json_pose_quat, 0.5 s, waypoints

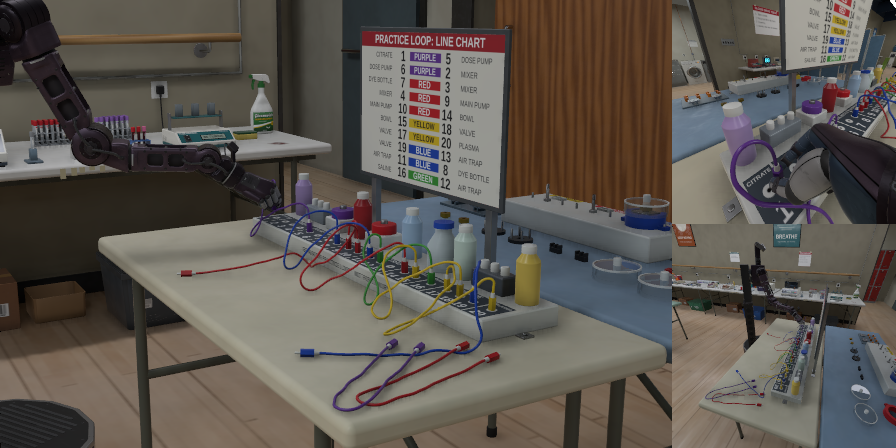R 463 -549 77, 66 -1 -75, 0 -100 2, 2, tips 12 28 104, 13 47 105, 6 38 53, -8 36 47, -18 35 43. Base. Camera -1325 -1784 526, 84 50 -22, 51 -86 0
{"arm": {"position": [0.463, -0.549, 0.077], "rotation": [0.008, 0.935, 0.003, 0.356], "gripper": 0.002, "thumb": [0.012, 0.028, 0.104], "index": [0.013, 0.047, 0.105], "middle": [0.006, 0.038, 0.053], "ring": [-0.008, 0.036, 0.047], "little": [-0.018, 0.035, 0.043]}, "base": [0.000, 0.000, 0.000]}

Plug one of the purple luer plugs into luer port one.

{"arm": {"position": [0.476, -0.545, 0.066], "rotation": [0.008, 0.927, 0.003, 0.374], "gripper": 0.000, "thumb": [0.013, 0.040, 0.100], "index": [0.015, 0.035, 0.100], "middle": [0.006, 0.038, 0.052], "ring": [-0.009, 0.036, 0.047]}}
